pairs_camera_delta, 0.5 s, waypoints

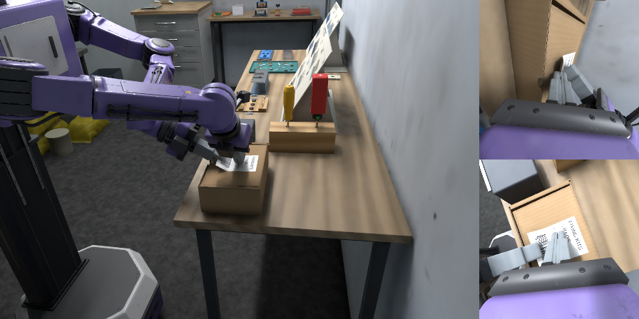R -1 -7 877, 22 47 85, 94 14 -32, 0. L -52 -7 884, 88 47 11, 45 -73 -52, 0. Base. Camera 530, -5 -86 -51

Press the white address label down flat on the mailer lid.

R: position x=+1 y=+3 z=+2 rotation rx=-0.1 ry=-0.1 rz=+0.1 grip=+5 | L: position x=+3 y=-5 z=-3 rotation rx=+0.3 ry=-0.1 rz=+0.0 grip=+17 | base forward=+0 left=+0 turn_left=+0.0
